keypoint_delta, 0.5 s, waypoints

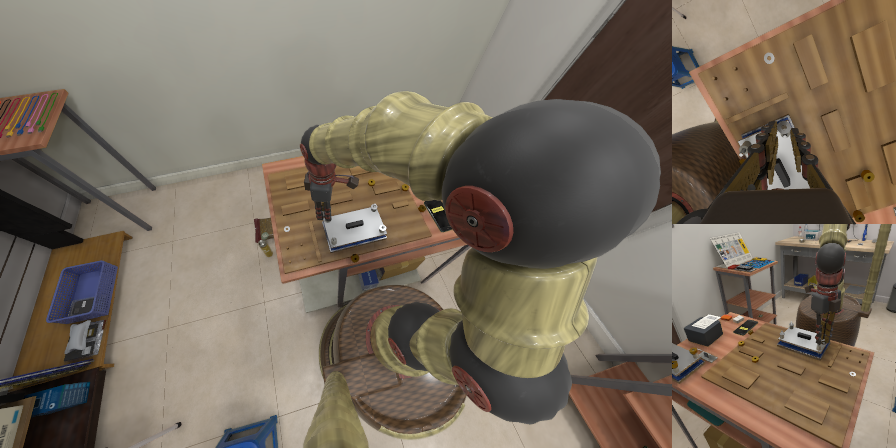R -34 652 395, 0 100 0, 11 0 99, 20. Camera 763, 0 88 47, 100 0 0

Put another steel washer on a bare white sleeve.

R504501501501499504500499495
